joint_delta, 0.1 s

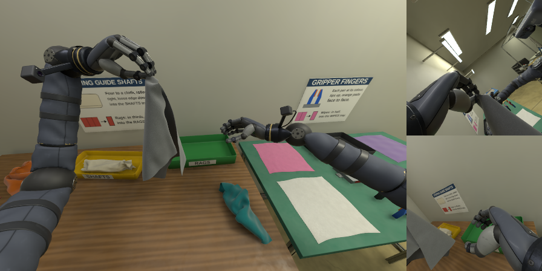R joints 74 58 -69 105 116 -26 34, 562 -88 1105, -11 90 -42, 97 19 17, 46, tips 15 16 124, 21 77 125, 4 77 125, -12 78 121, -28 79 109. L joints 74 29 -15 81 131 -84 -39, 483 134 1323, -7 -83 -55, 18 53 -83, 0, tips 15 -46 121, 21 -59 125, 3 -54 124, -13 -52 122, -27 -54 110. Torso joints 655. Base. Head 0 34. Camera 139 0 1385, 83 0 -56, 0 -100 0

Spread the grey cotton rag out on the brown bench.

R500500500500500500500499t500501500i500500500m500500500r500500500l500500500 Lt503480489i499518493m501506497r500500500 B500500500 E500500
